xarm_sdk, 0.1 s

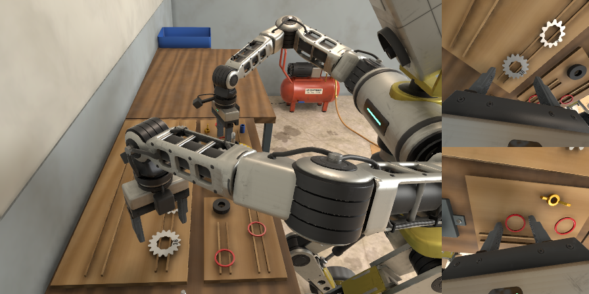R 442 -242 24, 0 0 -100, 42 -91 0, 55. L 557 180 78, 0 0 -100, -82 -57 0, 81. Base. Camera 428 584 554, 2 -82 -57, -100 -4 1
right.set_servo_cartesian([442.2, -242.3, 23.9, -180.0, -0.2, 24.6])
right.set_gripper_position(426)
left.set_servo_cartesian([557.2, 179.6, 77.6, 179.9, -0.1, -55.5])
left.set_gripper_position(624)
base.move(0.0, 0.0, 0.0)

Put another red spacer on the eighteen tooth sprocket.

right.set_servo_cartesian([442.2, -242.1, 23.2, -179.9, -0.2, 24.7])
right.set_gripper_position(241)
left.set_servo_cartesian([557.2, 179.4, 77.8, 179.9, 0.0, -55.5])
base.move(0.0, 0.1, 0.0)
